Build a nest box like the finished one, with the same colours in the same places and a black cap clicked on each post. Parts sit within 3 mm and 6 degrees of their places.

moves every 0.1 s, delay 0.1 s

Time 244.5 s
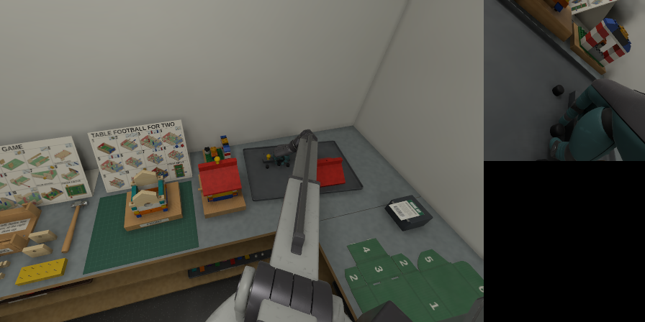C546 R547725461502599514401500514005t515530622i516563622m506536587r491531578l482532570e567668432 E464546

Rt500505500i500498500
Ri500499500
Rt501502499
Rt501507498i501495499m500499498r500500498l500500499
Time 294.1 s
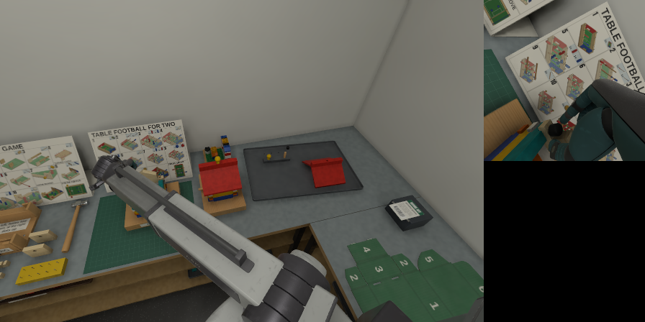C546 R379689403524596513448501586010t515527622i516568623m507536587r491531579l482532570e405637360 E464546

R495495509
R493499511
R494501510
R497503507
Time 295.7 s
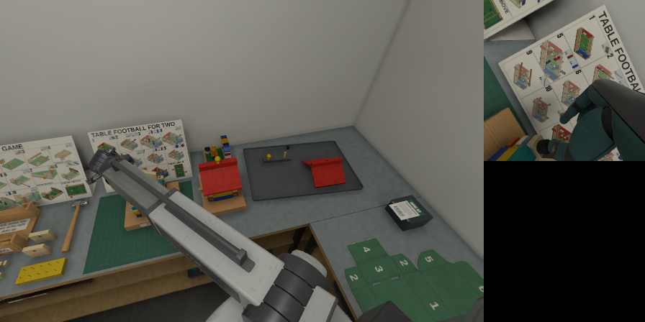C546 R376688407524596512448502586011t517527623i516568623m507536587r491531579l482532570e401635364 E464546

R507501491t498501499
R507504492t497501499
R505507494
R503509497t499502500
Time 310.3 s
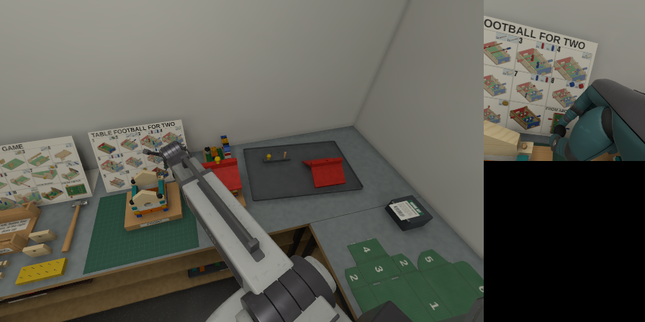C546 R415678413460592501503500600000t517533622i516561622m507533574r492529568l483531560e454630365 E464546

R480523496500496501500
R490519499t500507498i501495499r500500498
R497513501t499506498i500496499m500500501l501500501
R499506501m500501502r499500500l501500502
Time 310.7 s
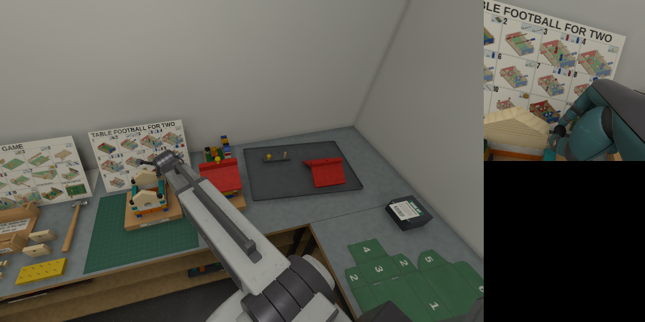C546 R407687411460591499497500600000t517533622i516562622m507533574r492529568l483531560e447638365 E464546

Rt500506498m500501503r500500501l501500503
hold
Rt501506498
hold
hold
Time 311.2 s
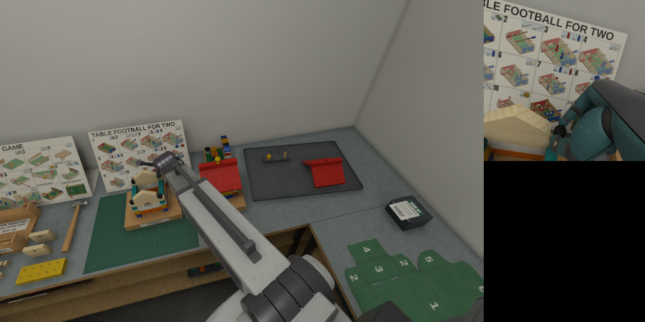C546 R407688411459591499497500600000t516533622i516562622m507534577r492529570l483531562e447639365 E464546

R501500501
R502501502
hold
hold
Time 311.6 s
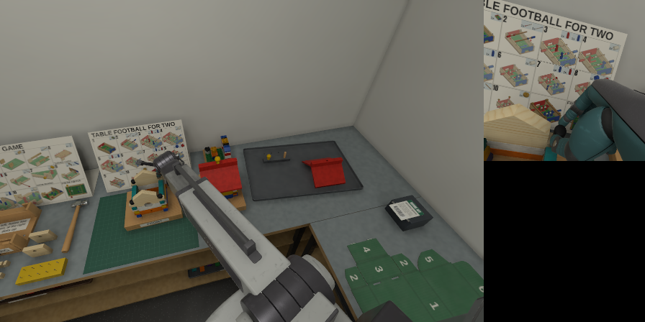C546 R407688411459591499497500600000t516533622i516562622m507534577r492529570l483531562e447639365 E464546

hold
R498501499
R495502498
R496503499
R499503501
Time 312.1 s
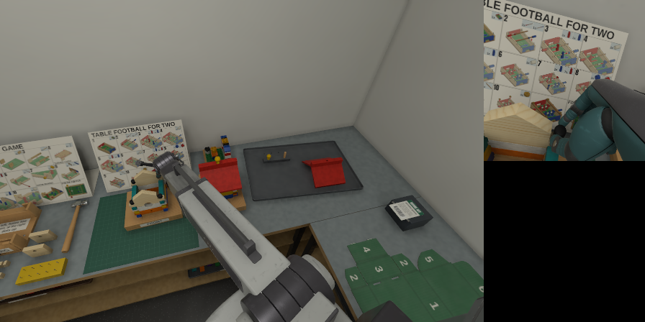C546 R406688411459591499497500600000t516533622i516562622m507534577r492529570l483531562e446640364 E464546

R500502502
R500502502
R500504501
R500504501
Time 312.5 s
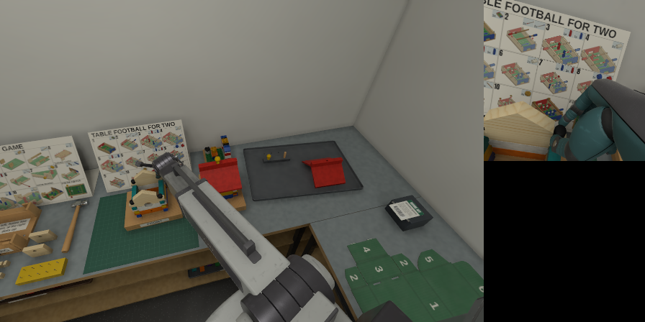C546 R406690411459591499497500600000t516533622i516562622m507534577r492529570l483531562e446641365 E464546

R500503501
hold
hold
hold
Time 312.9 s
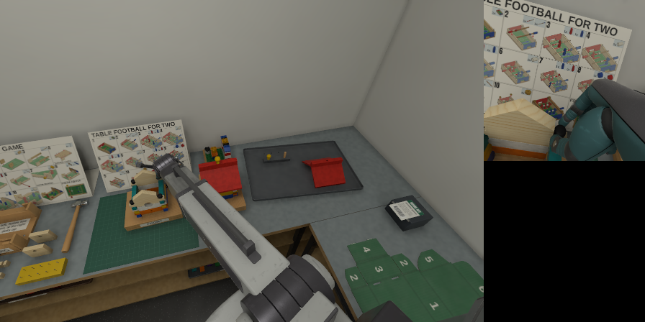C546 R406691411459591499497500600000t516533622i516562622m507534577r492529570l483531562e446642365 E464546

R500501501
R500503501t501505499i500497500m500500501r499500500
Rt500502500i500499500m500500501r499500500
Rt500499500i500501500m500500499r500500499l500500499
Rm500500499r501500499l500500499
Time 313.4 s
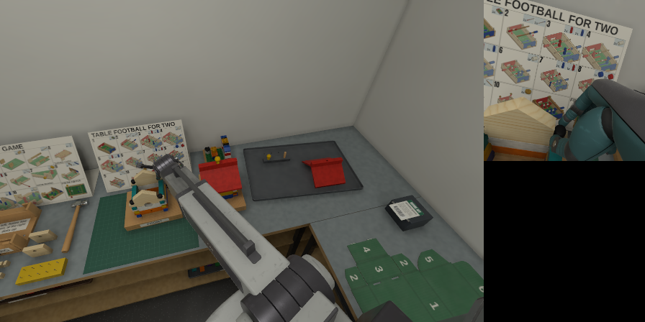C546 R406691411459591499497500600000t516533623i516562622m507534578r492529571l483531562e446642365 E464546

Ri500501500l501500500
Rt500499500i500501500l500500501
Rt500497500i499503501
Rt500494499i499505500m500501503r499500502l500500502
Rt499496499m500501506r499500503l500501506
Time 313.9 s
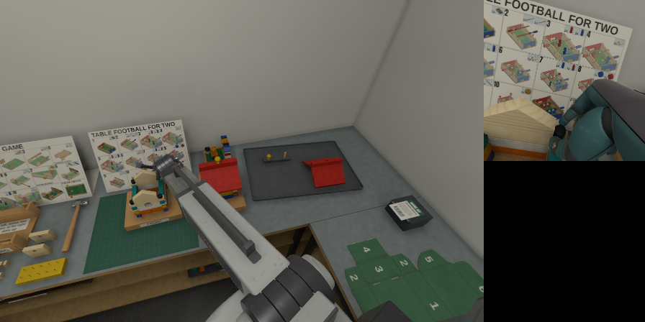C546 R406692411459591499497500600004t516530623i515565623m507534577r493529570l483531562e446642365 E464546

Rm500502507l500501506
Ri500501500m499502506r500501503l500501506
Rr500501503
Rm500501502r500501503
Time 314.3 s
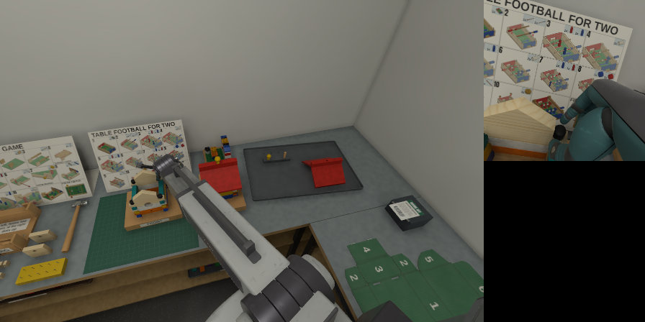C546 R406692411459591499497500600010t515527622i515568623m506536585r492530575l482531568e446642365 E464546

Rm500500501r499501502l500501502
Rm500500501l500501502
R501499501
R501494501
R500490501
R499489502500500498500
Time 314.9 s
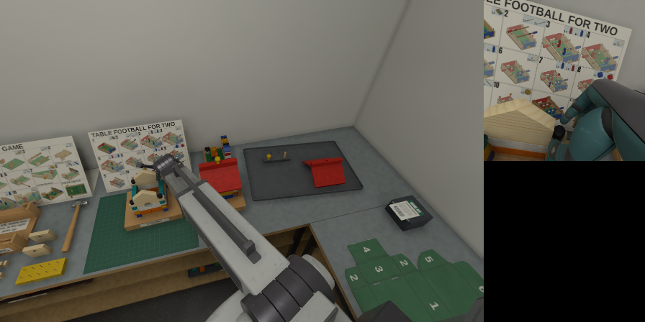C546 R406690411459591499497500600011t515527622i515568623m506536587r491532578l482532570e446641365 E464546

R499491504501500496500
R499495505502500495500
R499498506502500494500
R499499507502500494500
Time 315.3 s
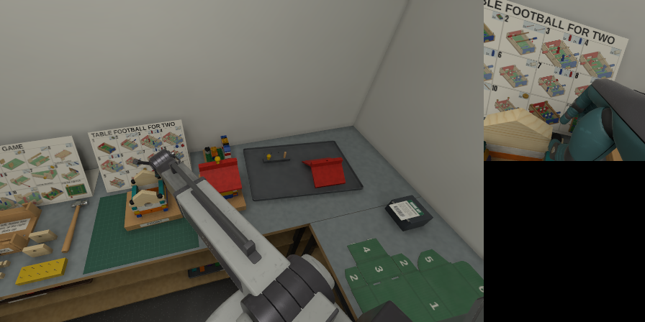C546 R406687412464593500497499600011t515527622i515568623m506536587r491532578l482532570e444638365 E464546

R499500507502500494500
R500500506501500493500
R500500506501500493500
R499502505502500495500
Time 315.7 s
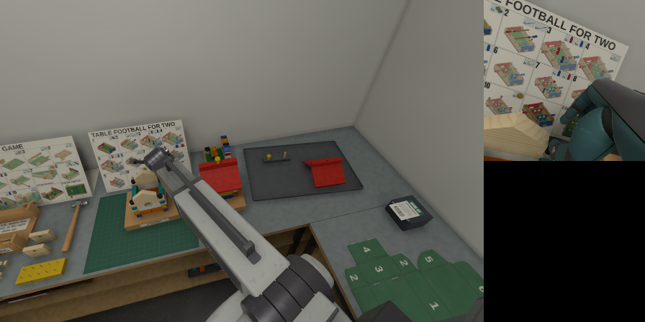C546 R406686415473596503497496600011t515527622i515568623m506536587r491532578l482532570e439637367 E464546

R499503504501500497500
R500506502
R500508501
R500509500t500500501
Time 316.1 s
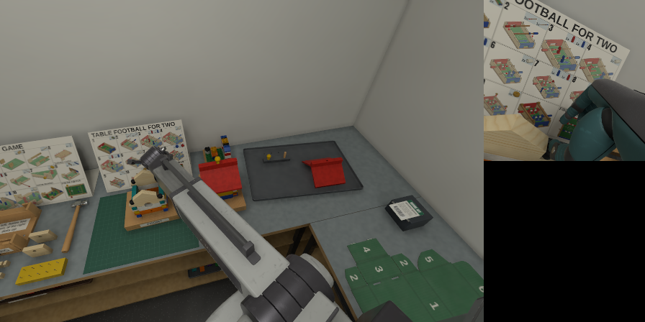C546 R406688416479598504497495600010t515527621i515568623m506536587r491532578l482532570e437637368 E464546

R500511501
hold
Rt499496502
R499506503t498495503
